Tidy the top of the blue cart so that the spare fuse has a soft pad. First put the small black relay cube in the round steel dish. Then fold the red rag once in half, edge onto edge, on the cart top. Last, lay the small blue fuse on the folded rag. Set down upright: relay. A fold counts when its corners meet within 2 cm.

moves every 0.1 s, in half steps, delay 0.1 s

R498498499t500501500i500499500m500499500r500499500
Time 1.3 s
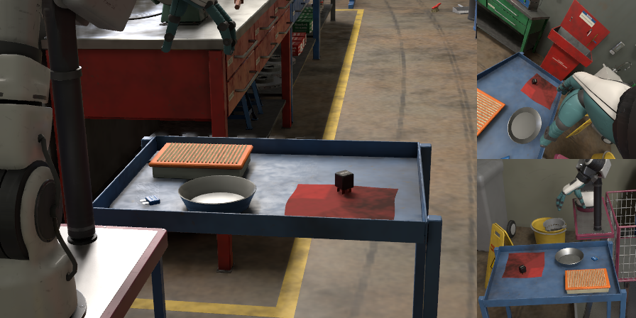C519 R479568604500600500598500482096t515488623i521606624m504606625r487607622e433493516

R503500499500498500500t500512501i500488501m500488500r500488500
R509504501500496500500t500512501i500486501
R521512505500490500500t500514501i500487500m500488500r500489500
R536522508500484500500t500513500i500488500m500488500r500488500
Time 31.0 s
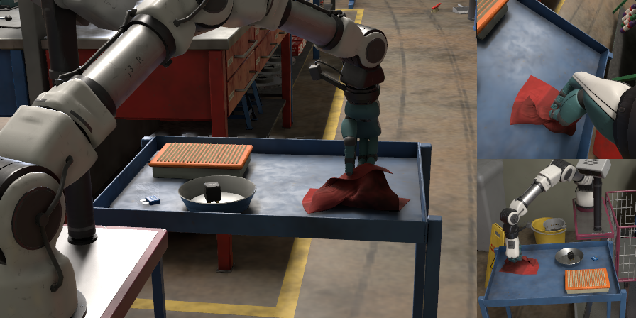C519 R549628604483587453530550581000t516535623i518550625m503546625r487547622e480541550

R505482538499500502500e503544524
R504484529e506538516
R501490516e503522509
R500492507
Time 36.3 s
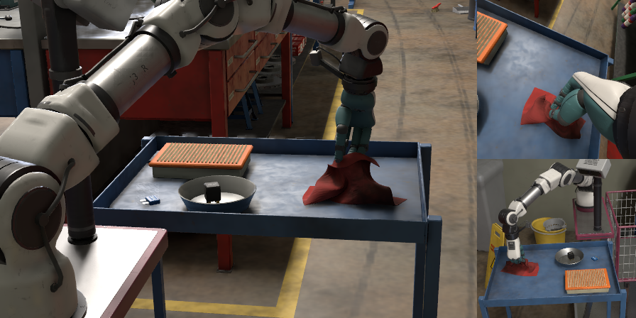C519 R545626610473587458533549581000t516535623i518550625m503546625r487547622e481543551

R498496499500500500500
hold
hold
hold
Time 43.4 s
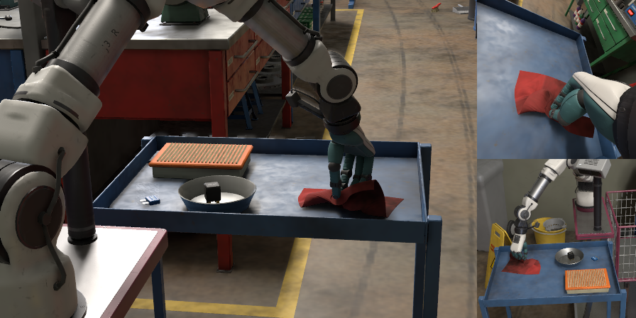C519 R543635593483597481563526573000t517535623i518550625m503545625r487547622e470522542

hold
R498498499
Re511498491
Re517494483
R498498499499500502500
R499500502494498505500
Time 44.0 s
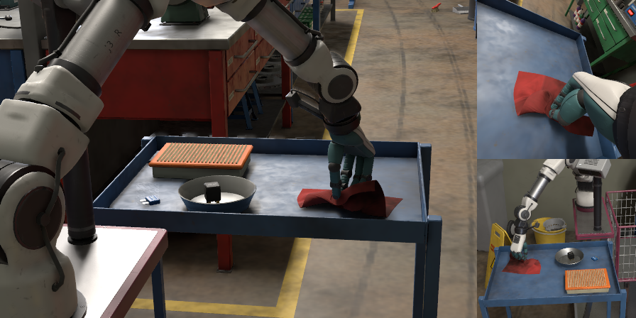C519 R543636593483597481563526573000t517535623i518550625m503545625r487547622e472522540

R500502507489496509500
R502504508484492513500
R502504508481492514500e520540521
R503502507482494512500e525534513
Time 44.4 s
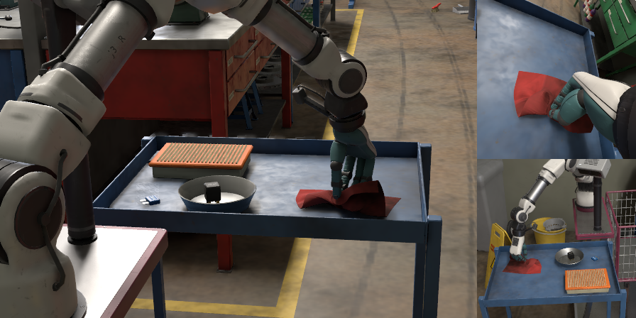C519 R543637595476592469557539572000t516535623i518550625m503545625r487547622e474528545

R502500504489496509500e520524506
Re509512504
hold
hold
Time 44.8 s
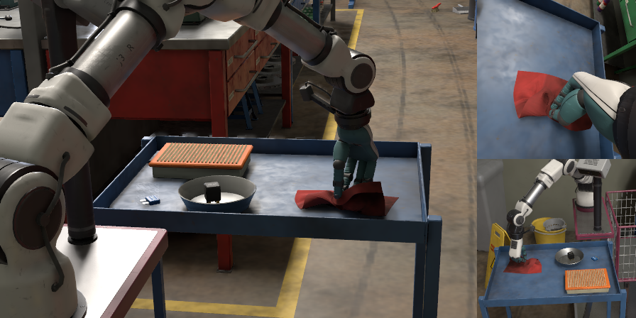C519 R544637595472589464554545571000t516535623i518550625m503545625r487547622e476532546

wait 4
Rt502524490i501485493m502494496r500501500
Rt500514495i501494497m501502498r500507501
Rt499500499i502511501m500512500r500513501
Rt498493501i501516501m501517500r500516500
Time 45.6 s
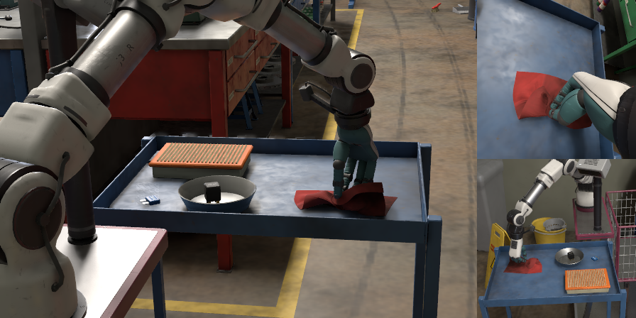C519 R544637595472589464554545571000t517537623i520553625m503551624r487554622e476531546

Rt498490502i502514500m501516501
Rt499493502i501507500m501509501r500506499
hold
Ri500499500r500501500
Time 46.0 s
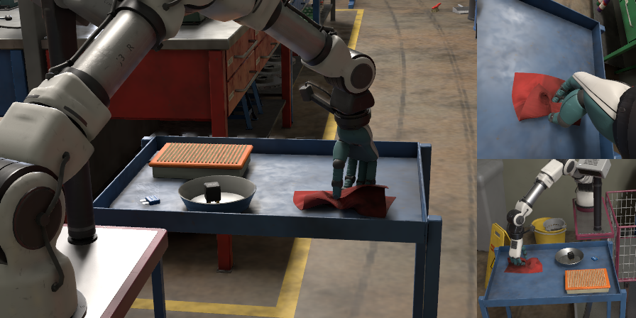C519 R544637595472589464554545571023t515528625i521566626m504566625r487565621e476532546

R500494500m500499500
R504490505
R506480509
R508462513
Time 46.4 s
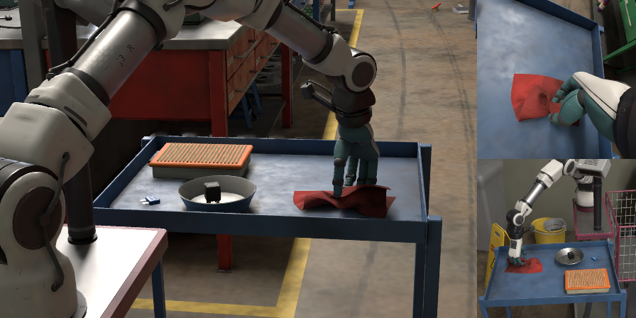C519 R545635596472589464554545571022t515528625i521565626m504565625r487566622e476532546

R504448515502500497500t500494500i500506500m500507500r500506500
R499444516507498493500
R491454516514496490500m500505500r500505500
R489470512522494486500
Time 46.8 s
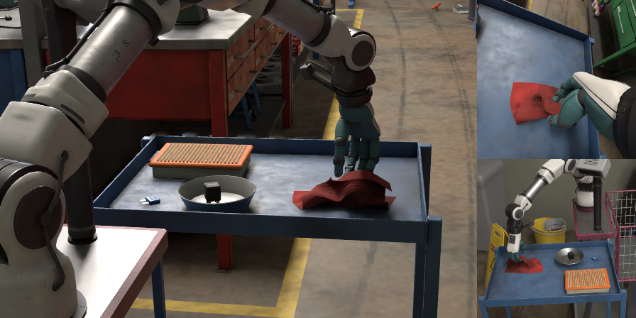C519 R545626600477592468555539574033t515523625i521571626m504571625r487571622e473527545

R488480511528492481500e476454471
R487486508528494481500e478458472
R489488509525494481500e488464472
R491490506520496485500
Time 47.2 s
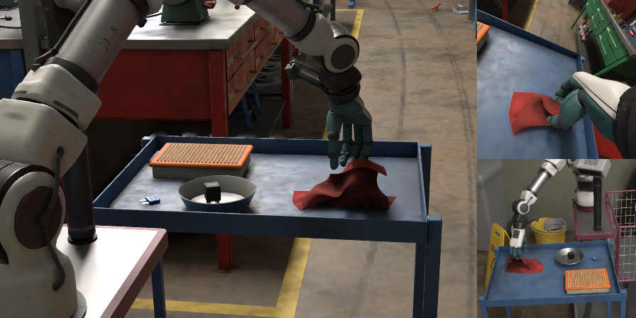C519 R544623603491599486555516582034t515522625i521571626m504572625r487572622e469518539

R491492506517496490500
R492494504512496494500
R496496502506498495500
R497496501
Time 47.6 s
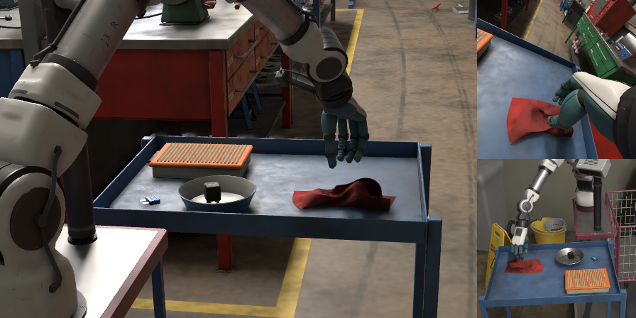C519 R543622604497600495553506584034t515522625i521571626m504572625r487572622e471515533

hold
hold
hold
R489496505503500499500
R480498511503498499500
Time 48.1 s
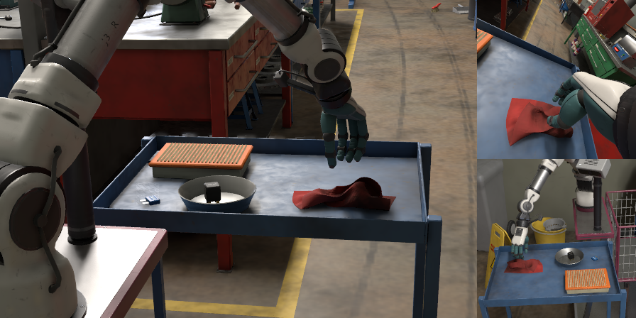C519 R542622605497600496553505584034t515522625i521571626m504572625r487572622e471515533

R466500520504494498500
R452500530504492498500
R446500533504492498500
R446500533504490498500
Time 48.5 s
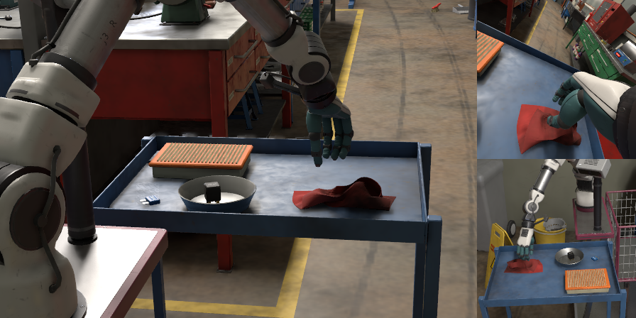C519 R534623611499600498549502587034t515522625i521571626m504572625r487572622e468513533

R458500525504492498500
R475498515
R487498508503498499500
R493496503
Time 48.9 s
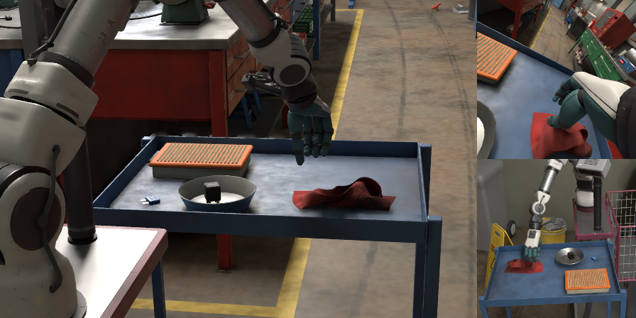C519 R528623615500600500546500589034t515522625i521571626m504572625r487572622e468513533

hold
hold
hold
Re509500494
R498498499e514500490
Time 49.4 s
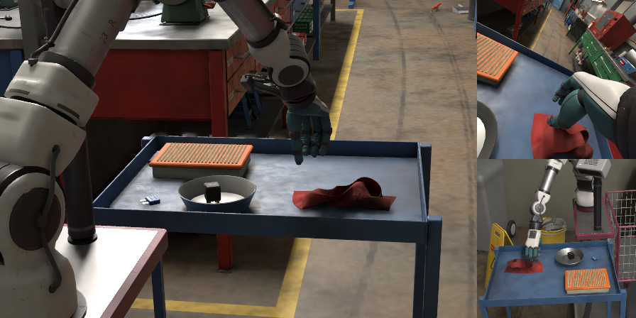C519 R528623615500600501546499589034t515522625i521571626m504572625r487572622e469513532

Rt500504500i500496500m500496500r500496500e513500492
R503498499496500502500t500508498i500496499m500498499
R509500497492500504500t500503500i500497500m500497500e494510520
R519502496483498507500t501507499i500497500m500498500e490522535
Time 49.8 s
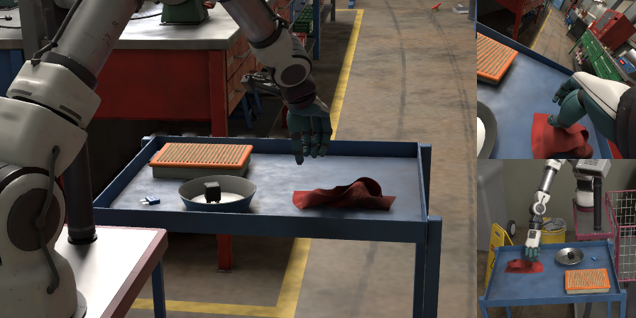C519 R528624615499600499545502589026t515527624i521567625m504569625r487569622e469514533

R529506493475496512500t500499500i499500500e493538549
R536508493471496514500t500498500i500501500e503550556
R540510491468496514500i500501500e524560546
R537516492465496515500e538568541
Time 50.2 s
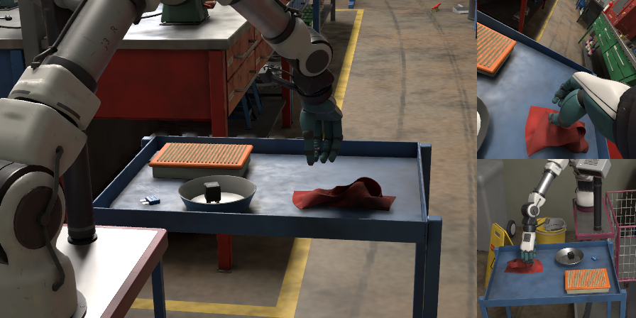C519 R535625613490598481542521588025t515527624i521567625m504567625r487568622e470523543

R534524490468496514500e545572534
R525536488479498510500e537558523
R517548485e524546519
R510542490497500501500
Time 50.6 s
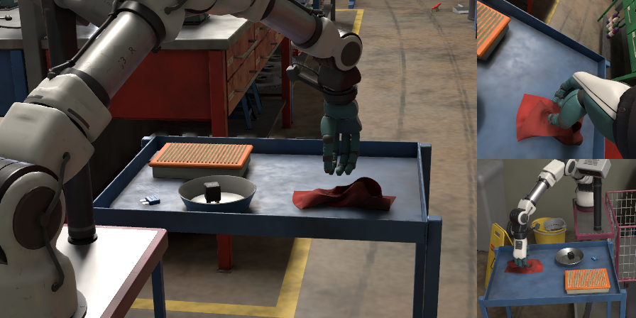C519 R541632610482591462538542583026t515526624i521567625m504567625r487568622e477536549

R502526494
R499512497
hold
R498498499500500500500
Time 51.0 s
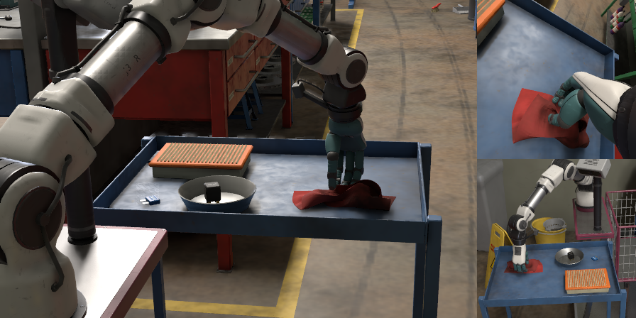C519 R542638609482591461538542582026t515526624i521567625m504567625r487568622e478538550

hold
hold
R497494493
R494494488
R490494486
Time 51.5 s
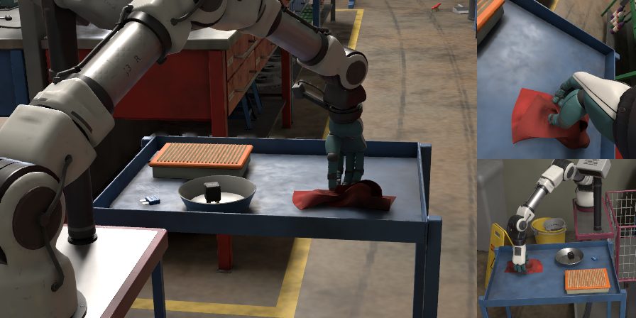C519 R542638608482591461538543582026t515526624i521567625m504567625r487568622e478537549

R488496489
R487496494
R487496498
R490496500
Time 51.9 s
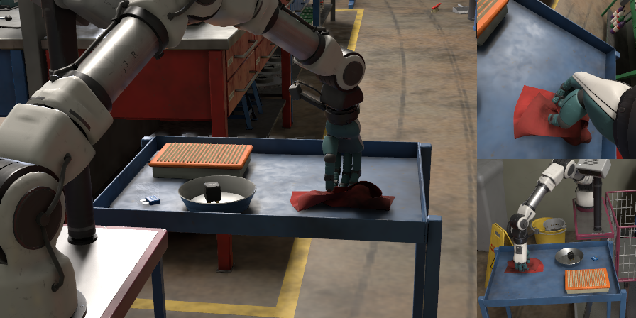C519 R540638607482591461538543582026t515526624i521567625m504567625r487568622e476535549

hold
hold
R496496499507498497500t500503500i500497500m500497500r500496500
R494496498513498495500t500506499i500497499m500499499r500494500
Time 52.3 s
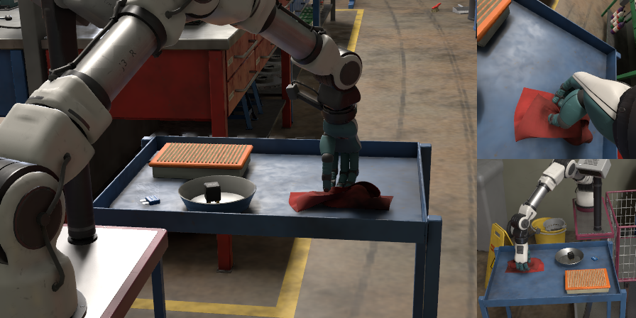C519 R539638607483591463537541583024t515527624i521566625m504566625r487567622e476534548

R493496495521500490500t500503500i500497500m500497500r500497500e492468480
R493498495528500488500t501507498i500496499r500496500e491462474
R493500495531500487500t500499501i500499501r500501500e503462463
R495500494532500486500t500506499i500497499m500499499r500497500
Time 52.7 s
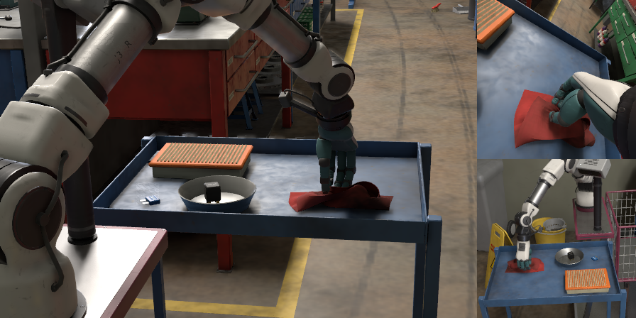C519 R539638607490598480540522589015t516533623i521562625m504564625r487562622e475526543

R492504494530500484500t500496501i500501500m500500501r500501500
R493506493529500486500t500497501m500500501r500502500
R492508494524500490500i500502501
R496498495517500493500
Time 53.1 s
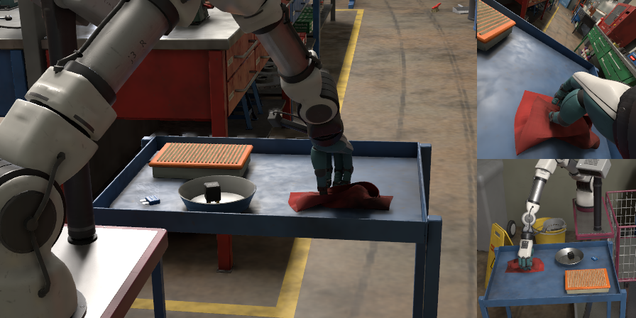C519 R538640607500600500541499591018t515531624i521563625m504564626r487564622e489522525

R497494498509500497500t500499500
hold
hold
R499498502
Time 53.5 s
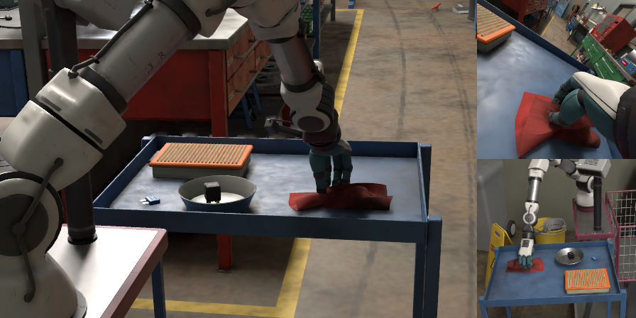C519 R538640607502600504541495591019t515530624i521564625m504563626r487565622e494523518

hold
R498498499
hold
hold
hold
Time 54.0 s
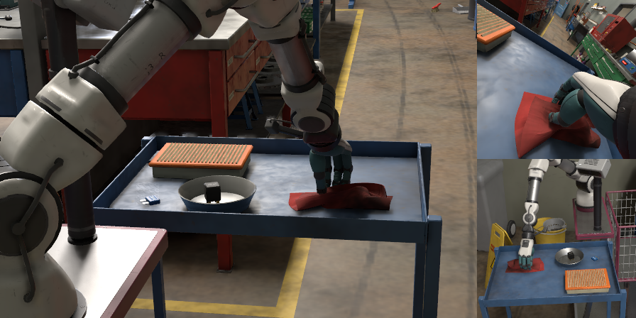C519 R538640607502600505541495591019t515530624i521564625m504563626r487565622e494523518

R498502499504500498500
R497502501508500496500t500505500i500495500m500494499r500495500
Rt500504500
Rt500504500i500494500m500494500r500494500
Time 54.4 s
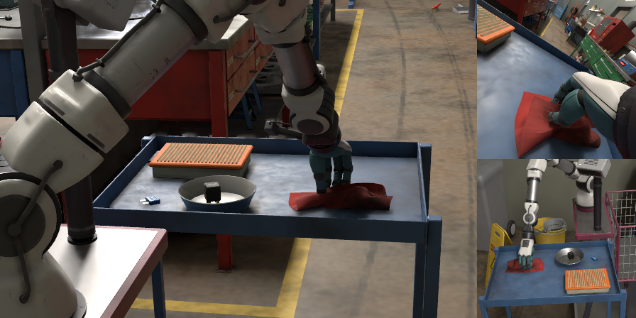C519 R538640607503600508541492591013t515532624i521561626m504560625r487562622e500526513

R497502501501500498500t500503500i500494500m500496500r500494500
Rt500503500i500494500m500495500r500494500
Rt500503501i500494500m500495500r500494500
Rt500503500i500494499m500495500r500494500
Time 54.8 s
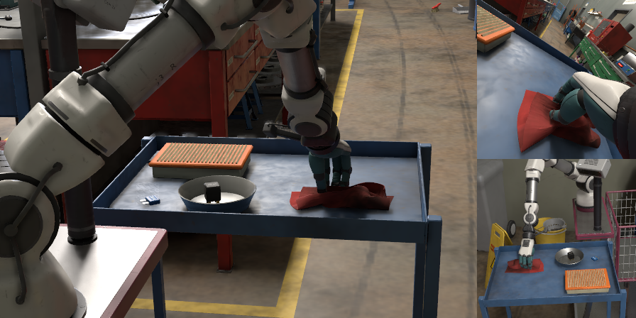C519 R538640607504600508541491591004t515536624i521554626m504555626r487555622e501526512

Rt500505500i500493498m500494499r500494500
R499502502t500506500m500493499r500495499
Rt501509497i499495498m500496498
Rt502518493i498489496m501493496
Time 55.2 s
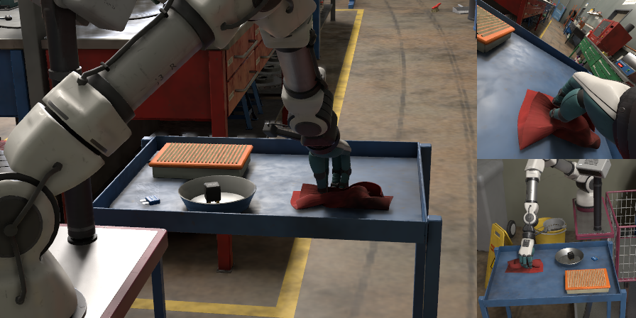C519 R538640607504600508541491591000t515537626i522550626m503552627r487548622e500526512

Rt503525490i498484494m501490495
hold
hold
hold
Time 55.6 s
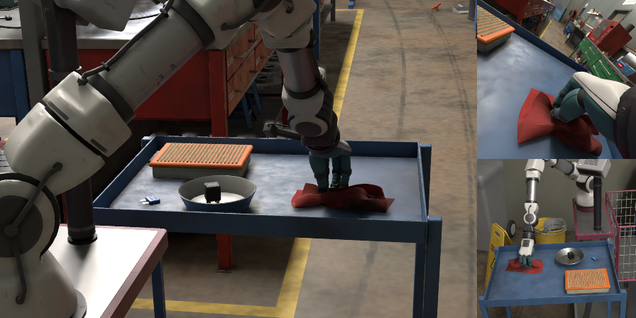C519 R538640607504600508541491591000t513538625i519549625m503550626r487547621e501526512

hold
hold
hold
hold
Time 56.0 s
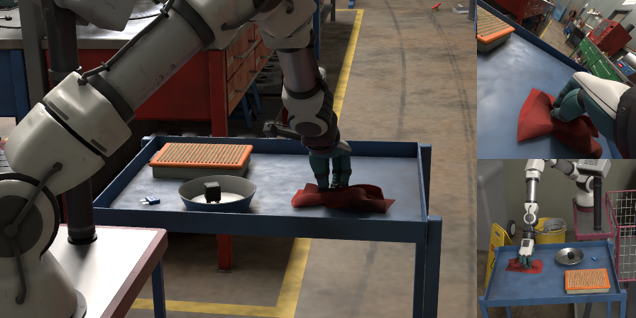C519 R538640607504600508541491591000t513538625i519549625m503550626r487547621e501526512

Re515510489
Re523516482
Re526520477
Re532526471
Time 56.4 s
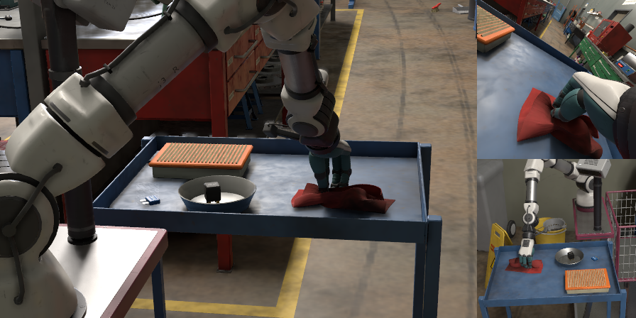C519 R538640607504600508541491591000t513538625i519549625m503550626r487547621e503528509

Re539532464
R498500499497500501500e531528470
R497494498493498503500e498498503
R499480504491496503500
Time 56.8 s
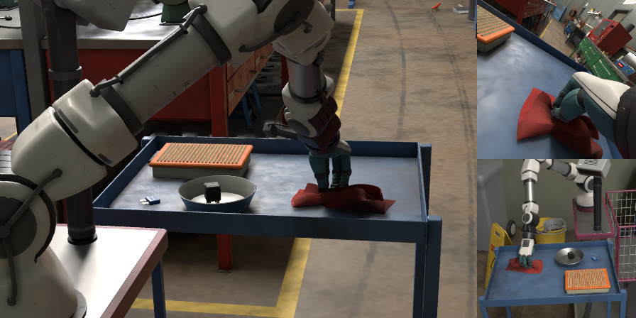C519 R537640607503600507541493591000t513538625i519549625m503550626r487547621e507531505

R498462510485494504500e505504493
R494458508479492510500e528528478
R489464509472490512500e530540492
R489474516469490513500
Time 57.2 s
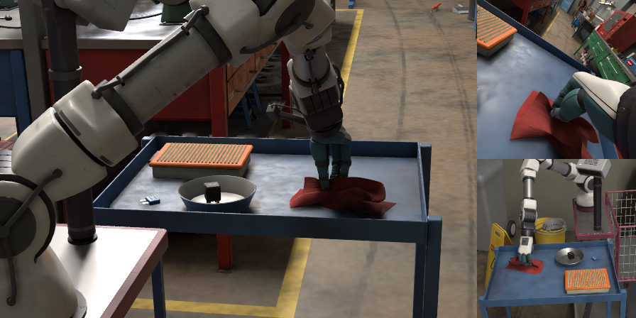C519 R537633608498600494537507593000t513538625i519549625m503549626r487547621e510535504

R489488519468492512500m501493496
R492494519466492510500
R493498517467492509500
R491500516469492510500
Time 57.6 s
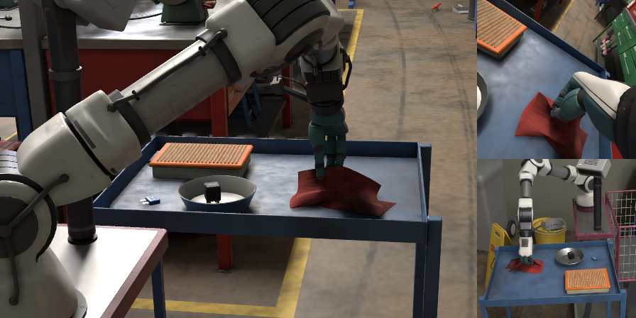C519 R535631611491595470529532590000t513539625i519549625m503549626r487547621e511544515

R492502512475494507500
R495500507485496504500
R498498503492498502500
hold
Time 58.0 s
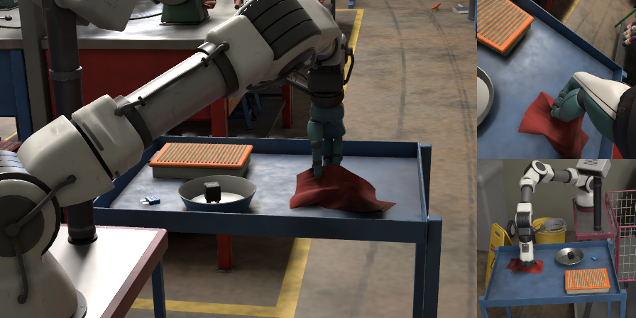C519 R534632612487588455523547585000t513539625i519549625m503549626r487547621e510549523

hold
hold
hold
R497500501497500501500
R499506502494500501500
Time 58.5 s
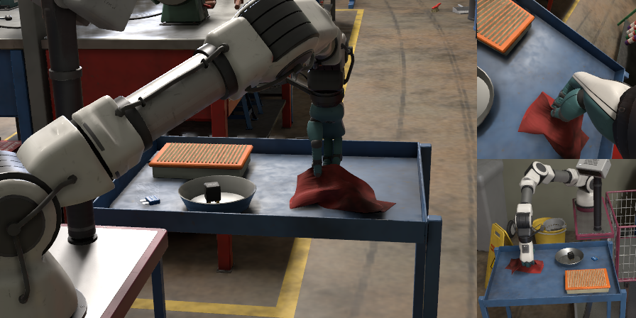C519 R534632613487588454523547585000t513539625i519549625m503549626r487547621e509550524

R502516501489500502500
R504520501486500503500
R501518503488500504500
R501510503492500502500
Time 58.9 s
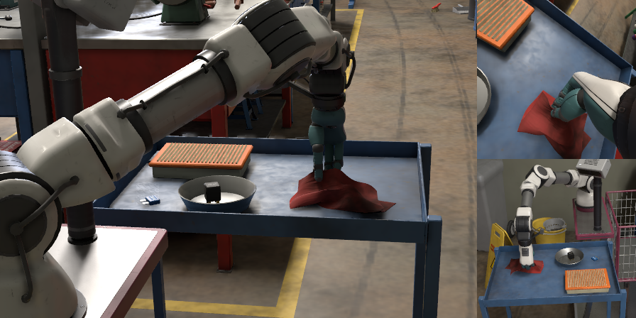C519 R535636613486584447522555581000t513539625i519549625m503549626r487547621e508555530

hold
R499498497
hold
hold
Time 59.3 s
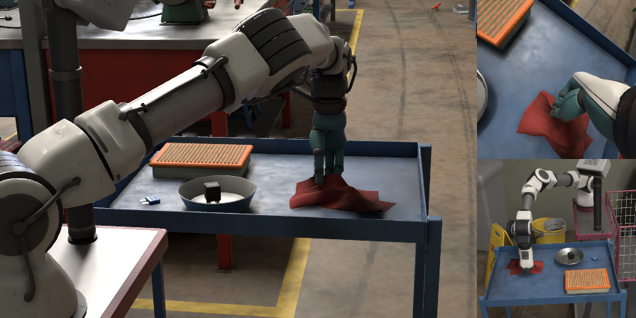C519 R535637613485582445522557579000t513539625i519549625m503549626r487547621e508556531

Rt504523491
Rt504515494i501493497m501499497r500505501
Rt503501498i502506500m501509499r500511501
R497498501t502490500i502513501m501515501r500513500
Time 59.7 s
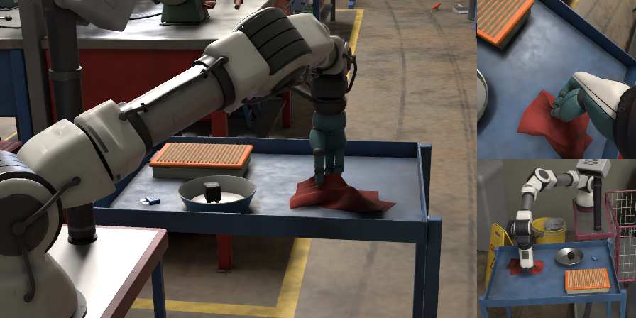C519 R535637613485582445522557579000t513540624i520552626m504553625r487552622e508556531

Rt502487501i501514500m500514500r500514500
Ri500512500m500508500
Rt500496500i500505499
Ri500501500
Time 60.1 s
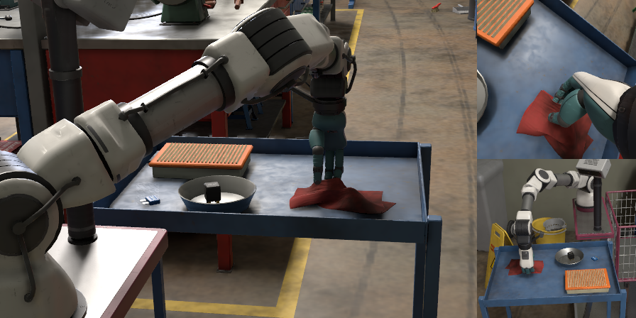C519 R535637613485582445522557579023t515528624i521566625m504566625r487566622e508556531

R498496499
R500494507
R502492518
R506486531502500501500
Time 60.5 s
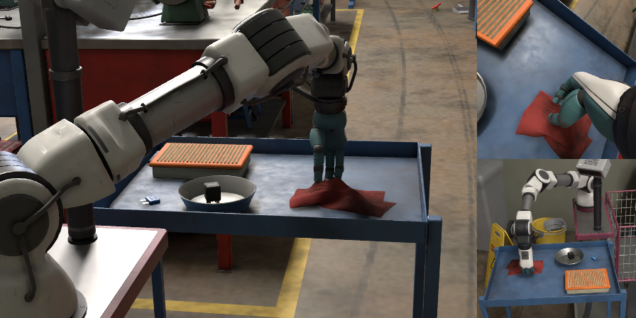C519 R535636615485582445522557579023t515528624i521566626m504566625r487566622e507558533

R511476537506500499500
R517458536516500494500
R527440528527500492500t500494500i500506500m500506500r501506500e510478475
R547442516534500490500t500493500r501507500e526476452
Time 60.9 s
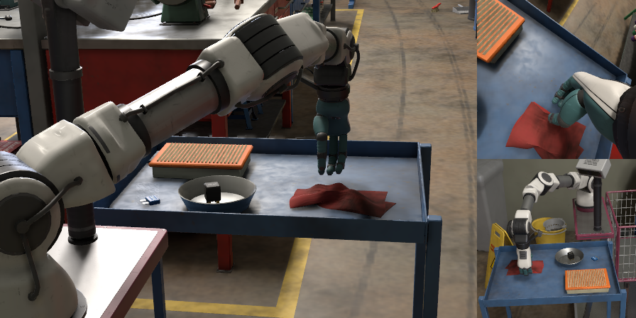C519 R540629623488588455523547585026t515527624i521567626m504568625r487568622e506558535

R565462504537502489500i500505500
R576476496537504489500
R583480492537504489500
R573486492533502491500
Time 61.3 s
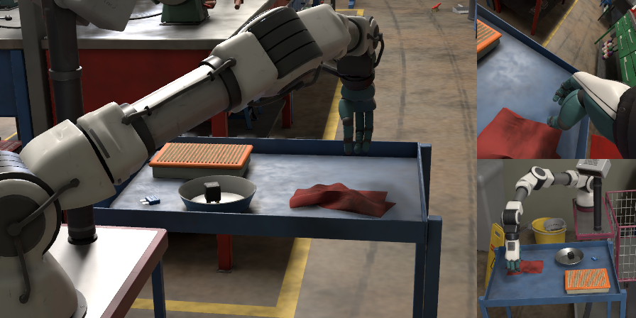C519 R556623624495598480528521594036t515521624i521572626m504572625r488573622e513555523

R562490492527502492500
R543492494519502494500
R524492497512502496500
hold
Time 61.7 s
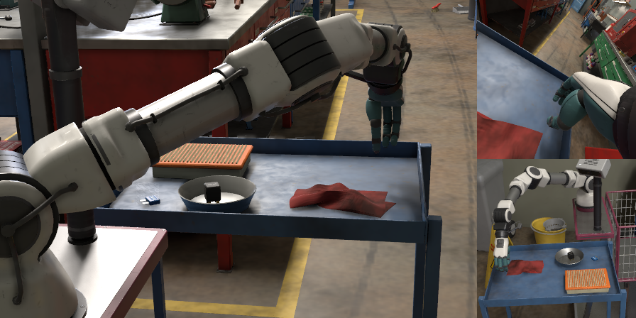C519 R566622624499600495530506595036t515521624i521572626m504572625r488573622e517557516

R501498498
hold
hold
R495498497500502500500t500498500i500502500m500502500r500502500
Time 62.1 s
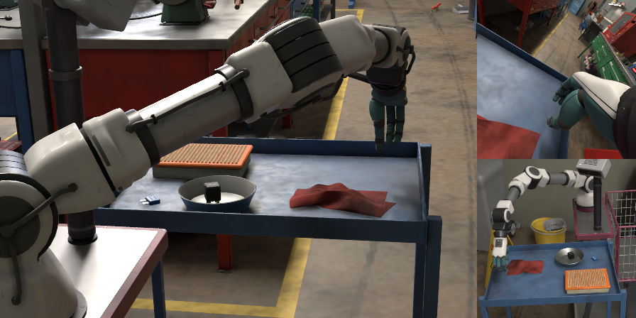C519 R567622624499600495530505595036t515521624i521572626m504572625r488573622e517557516

R495498494500508500500
R494500488500516500500
R494502484500522500500
R492506480500528500500
